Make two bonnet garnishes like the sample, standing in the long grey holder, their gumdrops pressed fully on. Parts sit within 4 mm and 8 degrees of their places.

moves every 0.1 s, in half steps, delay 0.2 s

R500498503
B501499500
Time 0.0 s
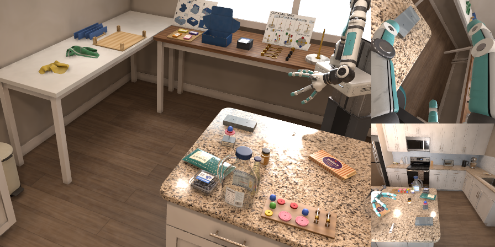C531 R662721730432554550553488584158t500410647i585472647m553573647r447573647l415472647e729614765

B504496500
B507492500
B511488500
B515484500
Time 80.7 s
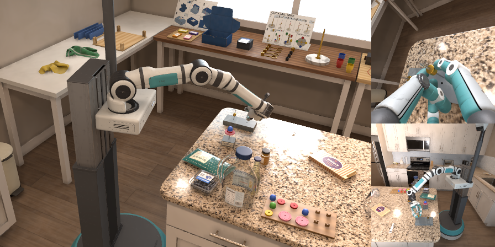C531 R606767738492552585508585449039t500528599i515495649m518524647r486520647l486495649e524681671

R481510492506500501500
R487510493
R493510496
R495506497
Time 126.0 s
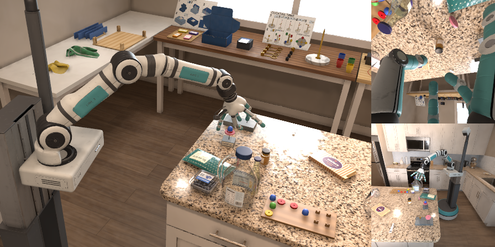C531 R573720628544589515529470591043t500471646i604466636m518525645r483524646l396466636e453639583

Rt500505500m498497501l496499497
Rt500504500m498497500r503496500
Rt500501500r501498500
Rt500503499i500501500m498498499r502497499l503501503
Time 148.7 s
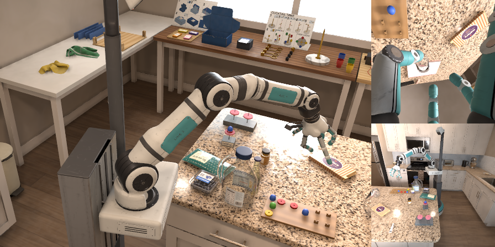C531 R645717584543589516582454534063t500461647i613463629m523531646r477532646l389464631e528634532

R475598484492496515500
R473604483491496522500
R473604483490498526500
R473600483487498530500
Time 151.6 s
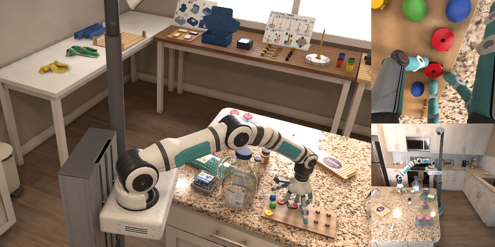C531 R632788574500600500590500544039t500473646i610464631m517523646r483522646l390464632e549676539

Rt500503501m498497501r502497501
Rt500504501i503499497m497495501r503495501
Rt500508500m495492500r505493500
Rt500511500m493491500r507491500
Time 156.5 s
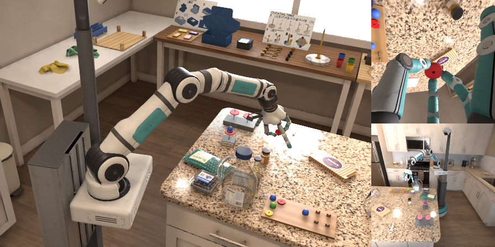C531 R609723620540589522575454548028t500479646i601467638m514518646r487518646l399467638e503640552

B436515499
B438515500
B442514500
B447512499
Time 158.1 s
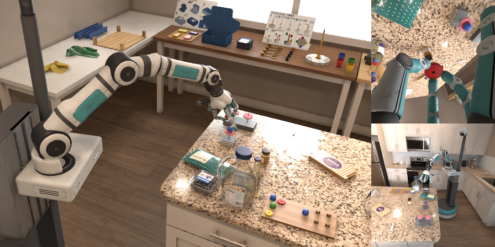C531 R560723650540589522575454547028t500479646i601467638m514518646r487518646l399467638e450641583

B512554499
B514559498
B514562498
B515565498
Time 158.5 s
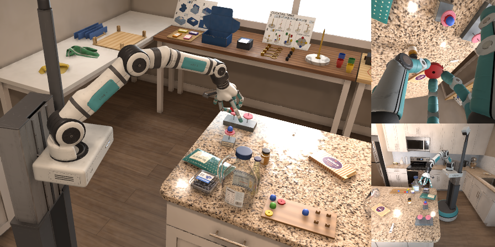C531 R569723670541589522575454547028t500479646i601467638m514518646r487518646l399467638e458641602

B515566499
B515566499
B515565498
B515563498
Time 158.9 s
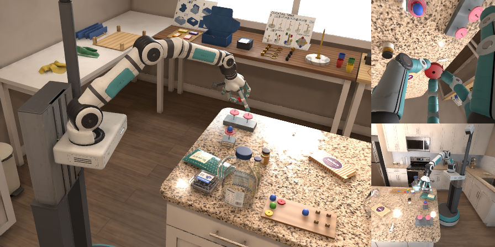C531 R581724696541589522575454547028t500479646i601467638m514518646r487518646l399467638e469640628

B514560498
B512556499
B511551499
B510545499
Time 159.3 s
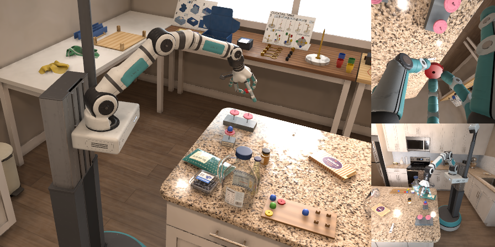C531 R592724721541589521576454546028t500479646i601467638m514518646r487518646l399467638e480640654

B509538499
B507531499
B505523499
B503515500
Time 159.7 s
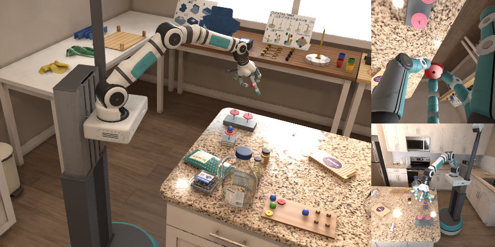C531 R600724738541589521576454546028t500479646i601467638m514518646r487518646l399467638e488640672

hold
hold
hold
hold
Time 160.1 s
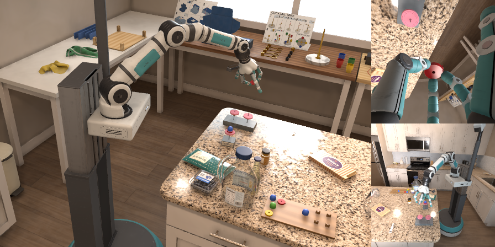C531 R602723743541589521576454546028t500479646i601467638m514518646r487518646l399467638e491640679

hold
hold
hold
hold
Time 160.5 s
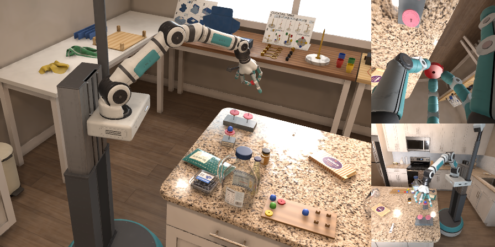C531 R602723743541589521576454546028t500479646i601467638m514518646r487518646l399467638e491640679

R485508503497500505500
R472524509494498511500
R458544516490498520500
R447560518486498528500
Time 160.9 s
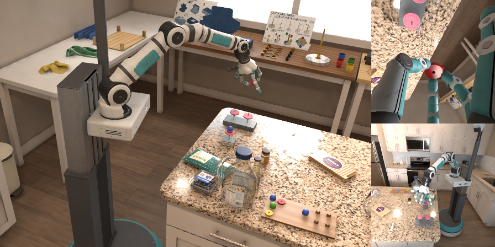C531 R600725744538590520577457547028t500479646i601467638m514518646r487518646l399467638e491641680

R442576515480496537500
R443582511477496540500
R454580507481498535500
R465574501487498524500
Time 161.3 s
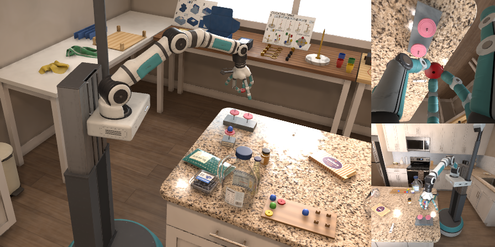C531 R588740747516598509583482553028t500479646i601467638m514518646r487518646l399467638e495650685

R478556498493498513500
R488538498
R494518499
hold
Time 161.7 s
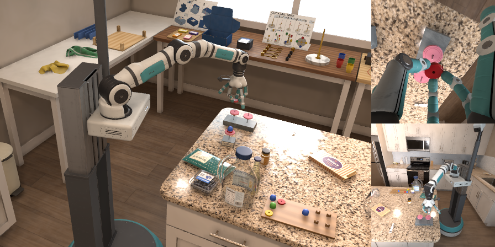C531 R582755747500600500584500555028t500479646i601467638m514518646r487518646l399467638e500665691

hold
Ri499500500m497499499
hold
hold
R496496497
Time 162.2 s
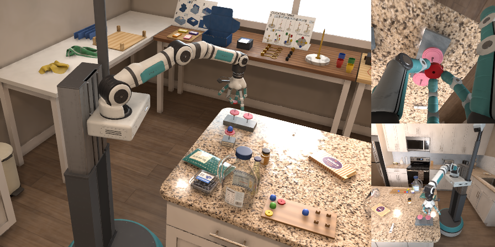C531 R582757748501600500584500555028t500479646i601467639m513518646r487518646l399467638e500666691

hold
hold
Rm499498499
hold
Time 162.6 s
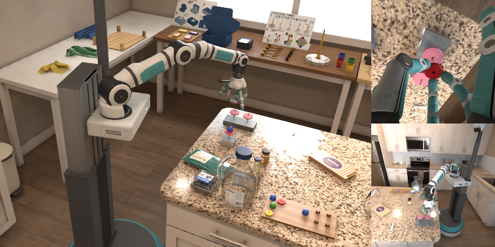C531 R582756747501600500584499555028t500479646i600467639m513519646r487518646l399467638e500666691

hold
R499508496
R501520494498500498500
R503530495497500495500
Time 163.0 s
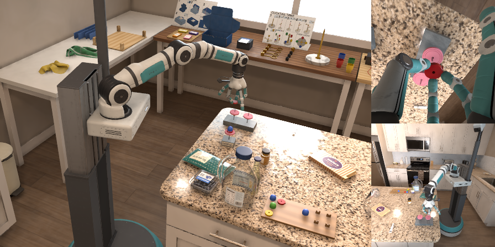C531 R582757747501600500584499555028t500479646i600467639m513519646r487518646l399467638e500666691

R501530496
R499526496498500498500
R499518496
hold
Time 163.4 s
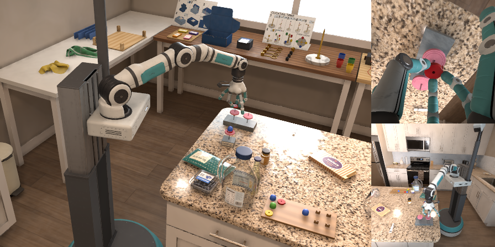C531 R583763747503600498584499555028t500479646i600467639m513519646r487518646l399467638e501669692

hold
R496498499
hold
hold
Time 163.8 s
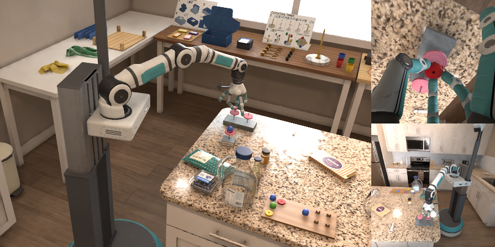C531 R583765747503600498584499555028t500479646i600467639m513519646r487518646l399467638e501670692

R498496498
R498498498
R499504496
R498508498
R498512498
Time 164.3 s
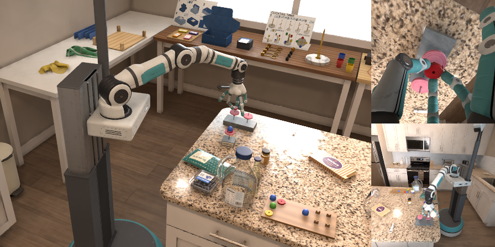C531 R583766747503600498584499555028t500479646i600467639m513519646r487518646l399467638e501671692

R496514497
R495516497
R494514499
R494506499
